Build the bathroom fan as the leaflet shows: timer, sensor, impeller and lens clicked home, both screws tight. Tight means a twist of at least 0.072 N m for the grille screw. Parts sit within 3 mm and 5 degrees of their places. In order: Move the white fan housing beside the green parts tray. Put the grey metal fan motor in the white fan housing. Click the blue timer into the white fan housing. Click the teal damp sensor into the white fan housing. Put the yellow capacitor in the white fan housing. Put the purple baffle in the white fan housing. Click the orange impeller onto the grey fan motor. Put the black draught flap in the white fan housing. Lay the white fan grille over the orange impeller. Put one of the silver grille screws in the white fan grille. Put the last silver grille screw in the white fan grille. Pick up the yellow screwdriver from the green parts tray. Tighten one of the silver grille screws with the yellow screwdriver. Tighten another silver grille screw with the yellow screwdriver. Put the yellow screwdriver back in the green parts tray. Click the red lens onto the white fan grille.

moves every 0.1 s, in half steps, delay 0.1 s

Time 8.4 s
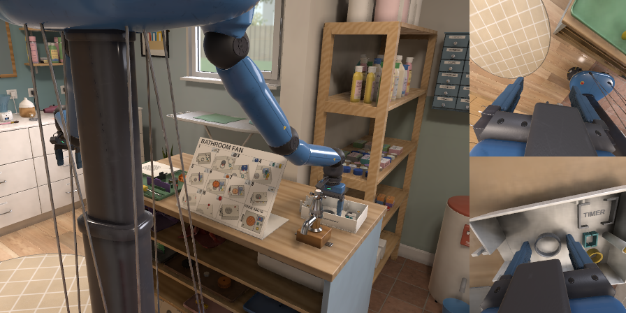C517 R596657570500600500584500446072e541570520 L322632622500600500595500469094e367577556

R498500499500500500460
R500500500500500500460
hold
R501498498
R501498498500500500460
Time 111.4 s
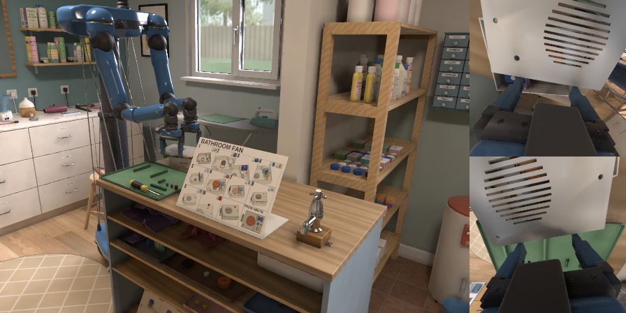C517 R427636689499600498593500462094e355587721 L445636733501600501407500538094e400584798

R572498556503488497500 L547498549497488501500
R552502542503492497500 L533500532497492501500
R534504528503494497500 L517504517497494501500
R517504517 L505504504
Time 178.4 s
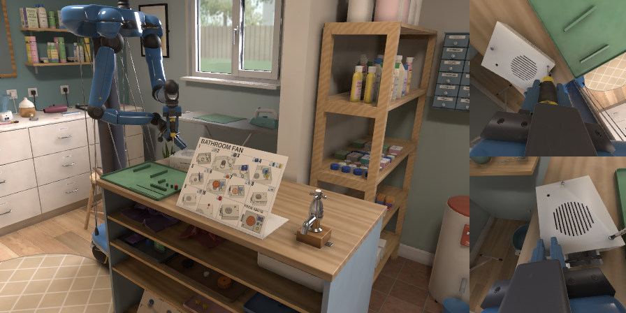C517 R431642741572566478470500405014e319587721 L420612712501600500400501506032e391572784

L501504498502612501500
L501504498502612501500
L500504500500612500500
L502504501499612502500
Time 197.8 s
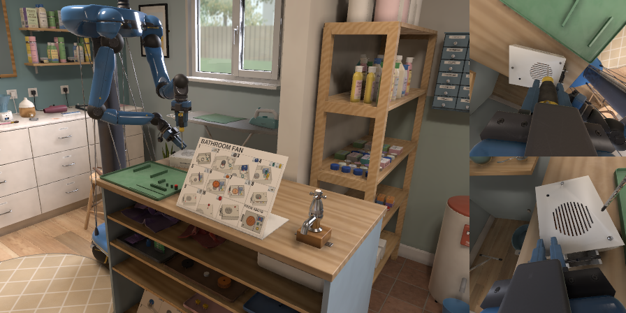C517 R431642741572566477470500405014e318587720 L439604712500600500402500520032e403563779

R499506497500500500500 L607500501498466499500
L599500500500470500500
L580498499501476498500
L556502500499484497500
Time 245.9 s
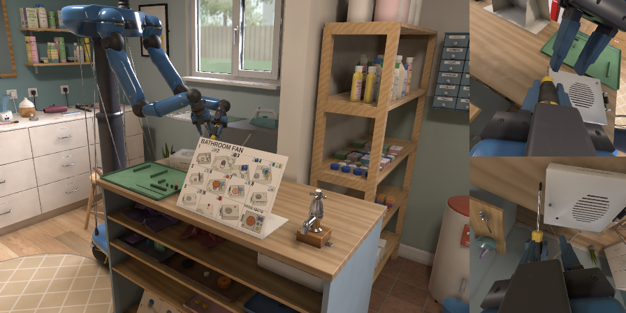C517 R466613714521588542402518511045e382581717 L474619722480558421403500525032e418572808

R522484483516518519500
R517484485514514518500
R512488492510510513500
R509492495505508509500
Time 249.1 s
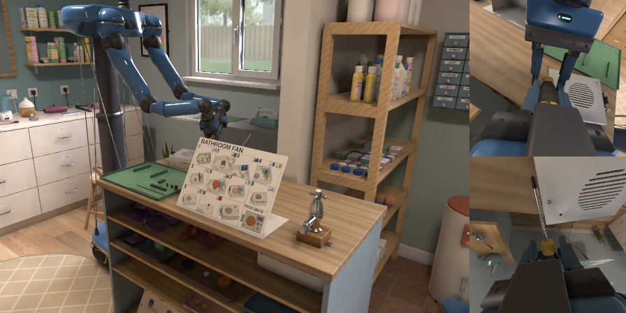C517 R473623719513585550403500526045e390576716 L474619722480558421403500525032e418572808

hold
hold
R498500499500500500467
hold
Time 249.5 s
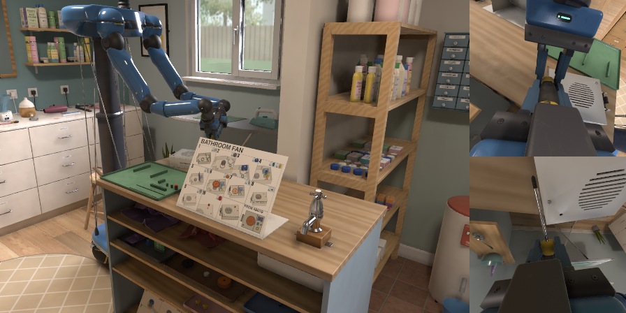C517 R473623719513585550403500526026e390576716 L474619722480558421403500525032e418572808

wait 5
L502498501500500500519
hold
hold
hold
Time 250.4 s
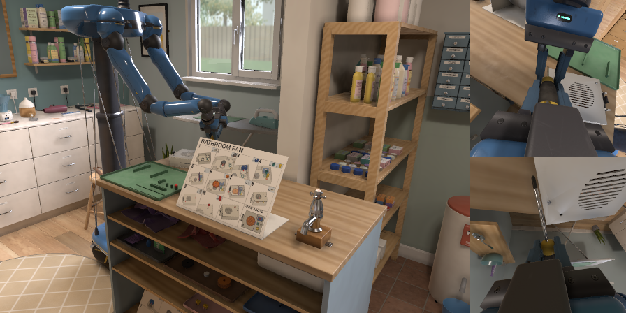C517 R473623719513585550403500526026e390576716 L474619721479558421403500525032e418572808

hold
R499498502
L497500501
hold
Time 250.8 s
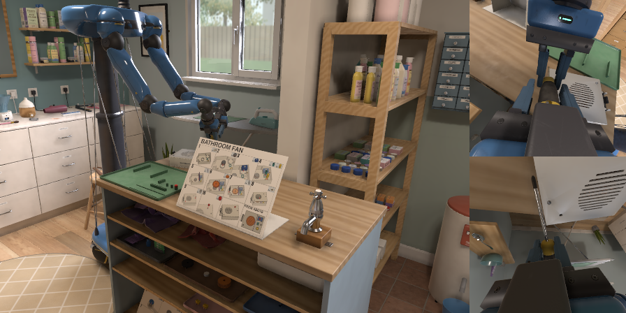C517 R473623719513585550403500526026e390576716 L474619722480558421403500525051e418572808

L500492511
L506480528
R493500491499496497500 L512466546
R481502473495492496500 L515456560
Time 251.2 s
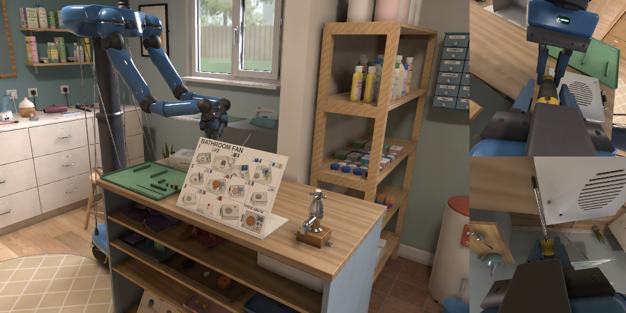C517 R473623719513585550403500525026e389576715 L475616726480558421403500525051e417574811

R464506449490486494500 L505458564503500497500
R451512429487478490500 L483470560508500490500
R440514416485474490500 L458490552515498482500
R436514412484474492500 L438506542522496476500
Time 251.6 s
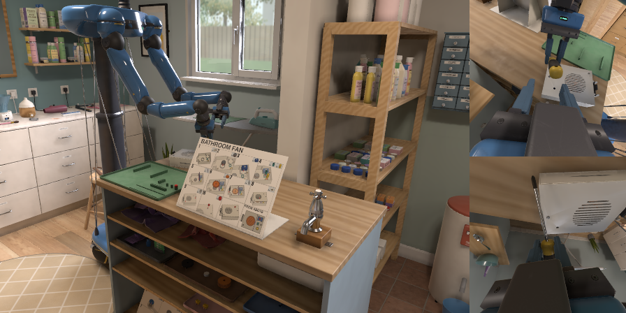C517 R465625706512588545401508512026e383579712 L475609739484562423403504524051e409580818

R436512412481472493500 L428512536524498471500
R437514413481472493500 L425514537524498471500
R439514414483472493500 L427516538526498472500
R439514414483472493500 L429516539526498472500
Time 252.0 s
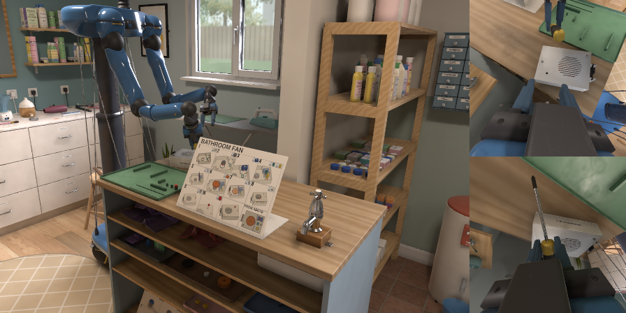C517 R450628687510593536402514490026e377581709 L459611748501577436405521524051e390588825

R438514411483472495500 L429514539526498472500
R438514411484470496500 L427512538526498472500
R438512411484470496500 L432510536525498473500
R440512412483470495500 L443510531521498478500
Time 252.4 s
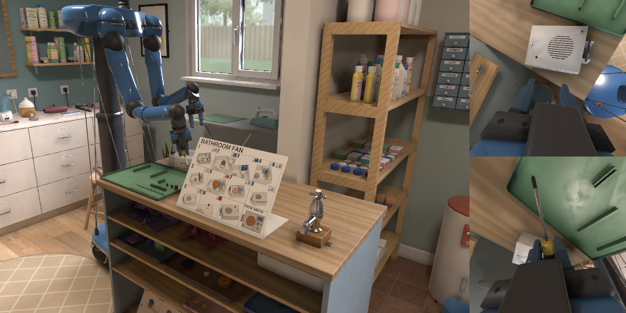C517 R437632668507596527407516467026e373581704 L444614757520586453411536528051e373591834

R440514412484470498500 L456508526517498483500
R440514412483472500500 L469506518511498487500
R440512412483472500500 L483504511507500494500
R440512412485470500500
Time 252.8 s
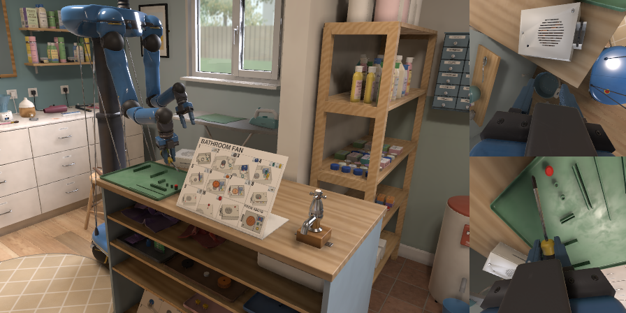C517 R423635648504599516417512445026e369581700 L435615762531587463415543531051e367591840

R440512412485470500500 L498500499
R440512412485470500500 L498500499500500500500
R444512418487472501500
R452510430488476502500
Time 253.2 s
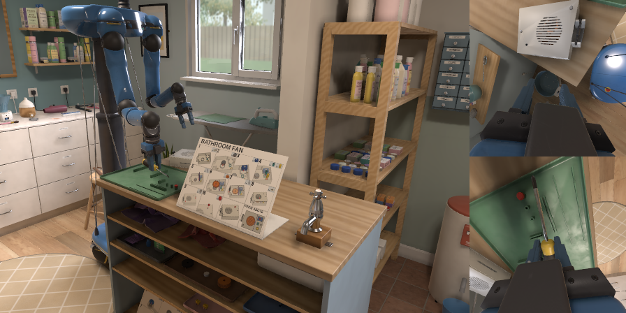C517 R410638629502600506432505427026e366579693 L434616762531588464416543532051e366591840

R466512450490482503500
R482518474493490502500
R493518491
R499512497
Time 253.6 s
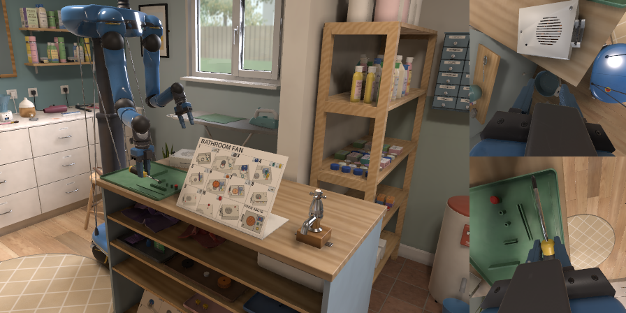C517 R403642620500600500441500419026e365578690 L434616762531588464416543532051e366591840

hold
R502500501
hold
R500500500
hold
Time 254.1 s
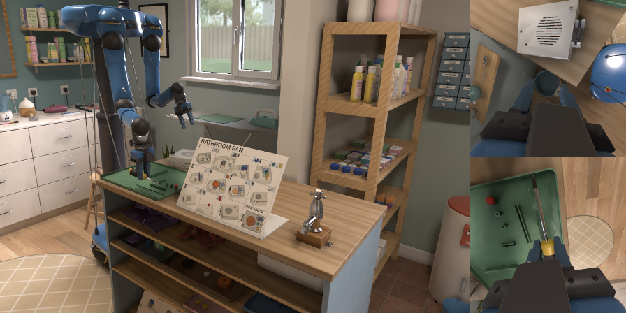C517 R403643620500600500441500419026e365577690 L434616762531588464416543532051e366591840

hold
hold
R500516500
R500532500
R500540500500498500500
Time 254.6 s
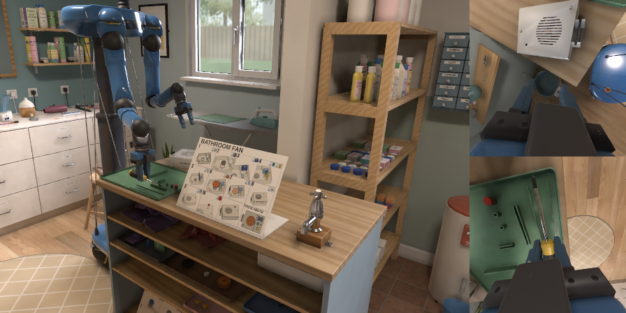C517 R403647620500600500441500419026e366577689 L434616762531588464416543532051e366591840

R503542499
R502534501
R500524500
R500518500
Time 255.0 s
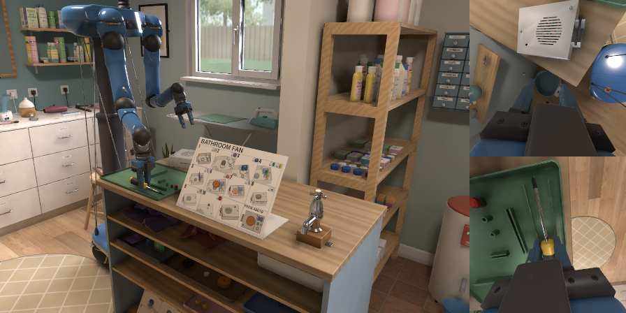C517 R403655619500600500441500419026e367576687 L434616762531588464416543532051e366591840

R500514500
hold
hold
hold
R499500502
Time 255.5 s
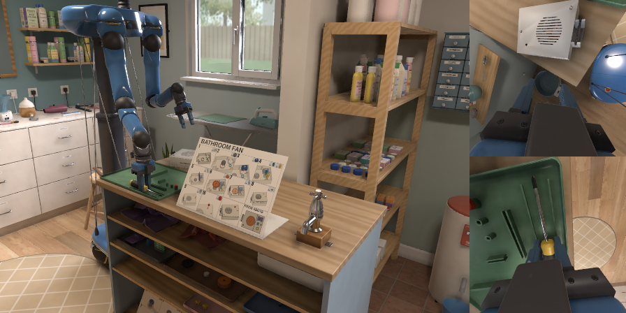C517 R403657619500600500441500419026e367575687 L434616762531588464416543532051e366591840

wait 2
R498498499500500500514
hold
R500498500
hold
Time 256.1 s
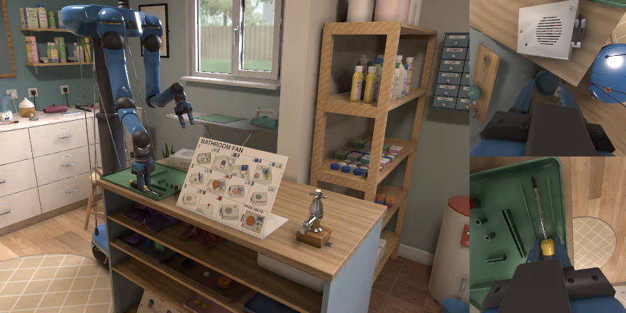C517 R403657619500600500441500419026e367575687 L434616762531588464416543532051e366591840

hold
hold
R499488502
R499466502
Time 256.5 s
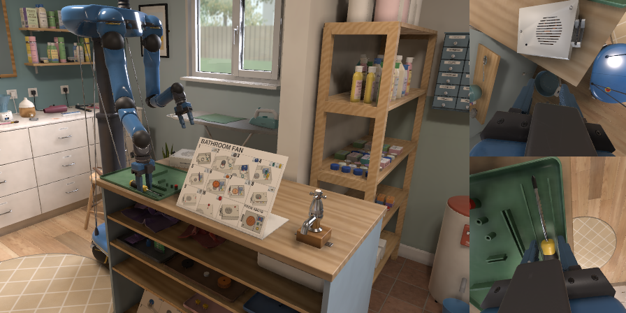C517 R403655619500600500441500419040e367576687 L434616762531588464416543532051e366591840

R500438500
R501412498
R500406500
R500414500
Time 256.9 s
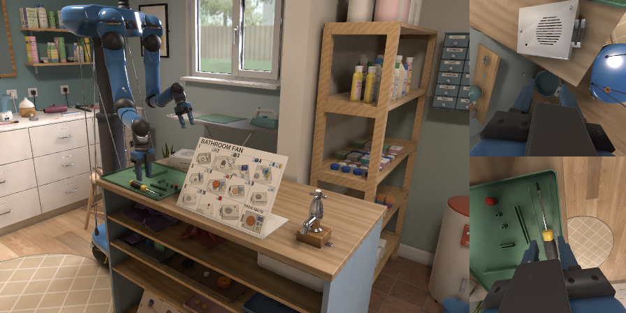C517 R403638619500600500441500419040e365577690 L434616762531588464416543532051e366591840

R500432500
R500452500
R500472500
hold
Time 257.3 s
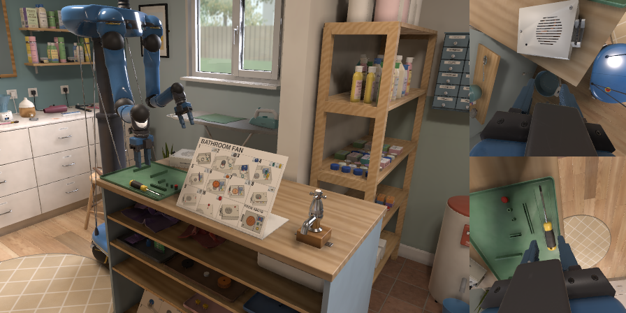C517 R403627619500600500441500419040e366577689 L434616762531588464416543532051e366591840

hold
hold
R500504500 L500504500
R500516500e500518500 L500518500e501518498
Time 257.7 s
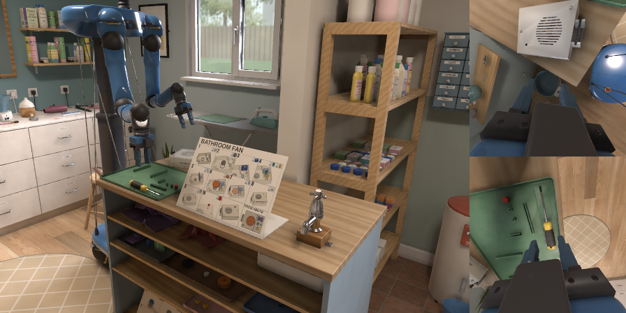C517 R403627619500600500441500419040e366577689 L434616762531588464416543532051e366591840

R500532500e500536500 L500534500e501536498
R500542500e500544500 L500542500e501544498
R500542500e500542500 L501540498e501542498
R500534500e500538500 L500532500e501538498
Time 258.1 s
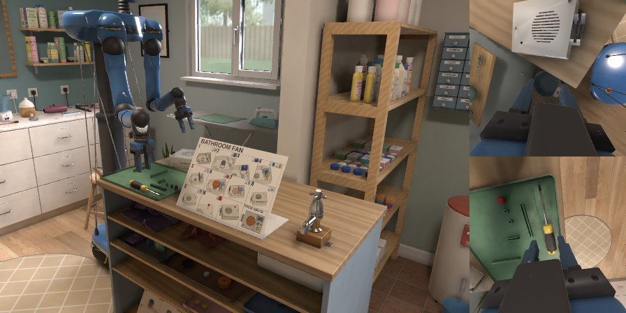C517 R403636619500600500441500419040e366586689 L434625762531588464416543532051e366599840

R500518500e500522500 L499516502e501522498
hold
L500500500
hold
